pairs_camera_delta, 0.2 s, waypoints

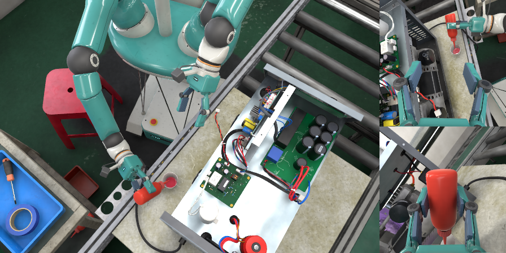R -135 214 982, 57 71 -41, -47 70 55, 42. L 2 -30 845, -30 85 44, -60 -52 60, 70. Camera 1876, -1 -37 -93

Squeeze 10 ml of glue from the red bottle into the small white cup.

R: position x=+0 y=+0 z=+1 grip=-10
